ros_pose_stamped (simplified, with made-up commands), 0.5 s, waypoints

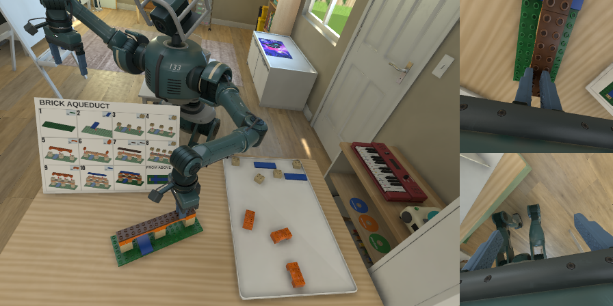R 356 -213 1075, 0 0 -100, 0 -100 0, 110. L 547 379 887, 2 -1 -100, -57 -82 0, 13. Base. Camera 923 598 1526, -72 -22 -66, -42 89 17
right_pose: {position: {x: 0.3563, y: -0.2127, z: 1.0754}, orientation: {x: -1.000, y: 0.000, z: -0.002, w: 0.001}}
right_gripper: {position: 0.1100}
left_pose: {position: {x: 0.5470, y: 0.3794, z: 0.8867}, orientation: {x: 0.954, y: -0.301, z: 0.010, w: 0.002}}
left_gripper: {position: 0.0126}
base: {forward: 0.0000, left: 0.0000, turn_left: 0.000}

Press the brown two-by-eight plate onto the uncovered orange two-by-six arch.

right_pose: {position: {x: 0.3591, y: -0.2111, z: 1.0743}, orientation: {x: -1.000, y: 0.000, z: 0.000, w: 0.000}}
left_pose: {position: {x: 0.5634, y: 0.3690, z: 0.8936}, orientation: {x: 0.954, y: -0.301, z: 0.004, w: 0.003}}
left_gripper: {position: 0.0127}
base: {forward: 0.0000, left: -0.0001, turn_left: 0.000}
